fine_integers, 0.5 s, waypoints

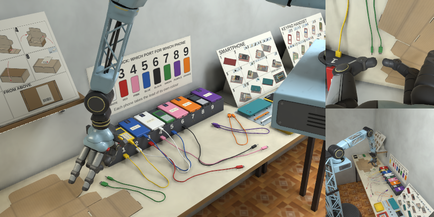R 763 178 84, 10 6 -99, -4 100 6, 12, tips 0 -19 158, 30 125 157, 0 16 160, -30 125 157. Base. Camera 16 808 822, 52 -71 -48, -83 -55 -8
76285,17830,8401,-630,30365,872,1223,0,-1911,15785,3034,12481,15694,0,1642,16030,-3034,12506,15668,0,0,0

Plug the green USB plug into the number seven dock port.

76380,18777,5769,-725,30309,823,1208,0,-1902,15790,3034,12436,15764,0,1631,16037,-3034,12511,15691,2,0,5
